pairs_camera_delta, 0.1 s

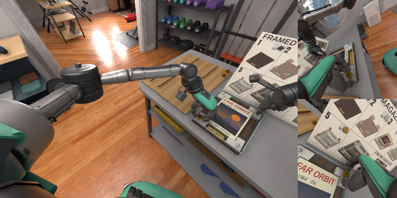R 492 48 532, 5 66 75, 79 -48 37, 29, tips 15 25 124, 24 69 126, 6 70 125, -10 41 61, -22 40 55. L 221 73 525, 3 66 75, -88 -33 33, 28, tips 15 -26 124, 24 -69 125, 6 -68 125, -10 -40 62, -21 -39 57. Base. Head 19 42. Camera 1296, -4 -66 -75

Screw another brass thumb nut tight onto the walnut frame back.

R: position x=+1 y=+0 z=+0 rotation rx=-0.4 ry=-15.3 rz=-16.7 grip=-1 thumb thumb_x=+0 thumb_y=+0 thumb_z=+0 index index_x=+0 index_y=-1 index_z=+0 middle middle_x=+0 middle_y=-1 middle_z=+0 ring ring_x=+0 ring_y=+0 ring_z=+2 little little_x=+1 little_y=-2 little_z=+3 | L: position x=+1 y=+1 z=-1 rotation rx=-0.8 ry=-14.3 rz=-17.2 grip=+1 thumb thumb_x=+0 thumb_y=+0 thumb_z=+0 index index_x=+0 index_y=+0 index_z=+0 middle middle_x=+0 middle_y=+0 middle_z=+0 ring ring_x=+0 ring_y=+0 ring_z=+2 little little_x=+0 little_y=-1 little_z=+1 | base forward=+0 left=+0 turn_left=+0.0 | head pan=+0.0 tilt=-0.1
